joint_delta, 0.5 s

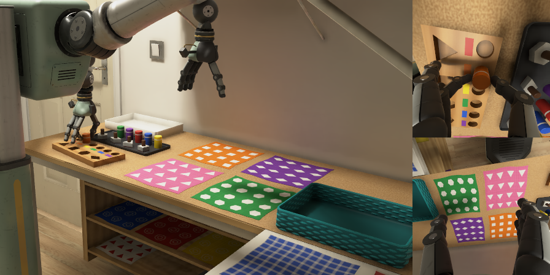R joints 161 64 -145 130 -84 27 54, 380 -363 1111, 0 0 -100, 1 100 0, 126, tips 0 -75 145, 23 74 147, 0 74 147, -23 74 147. L joints 88 53 -116 123 -67 -15 -24, 388 252 834, 0 0 -100, 100 -1 0, 33, tips 0 26 145, 23 -79 145, 0 -25 146, -23 -79 145. Torso joints 761. Base. Camera -724 -1275 1373, 75 60 -28, 64 -77 3

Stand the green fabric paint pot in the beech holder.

L500500500500500500500518t500509500i500478486m500492500r500478486
